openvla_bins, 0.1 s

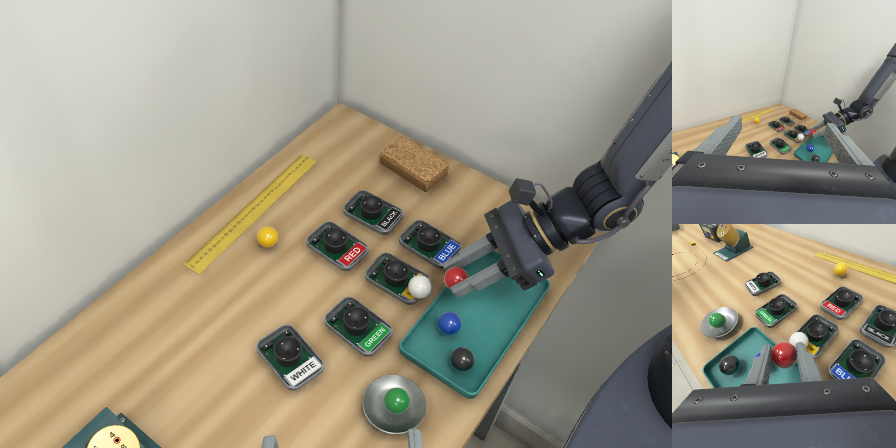R 171 74 911, -79 49 37, -16 -75 65, 31. L 5 188 538, -1 -71 71, 100 -6 -5, 110. Camera 812, 2 -66 -75

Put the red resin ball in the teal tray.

137 130 133 128 128 128 0 128 128 128 128 128 128 255
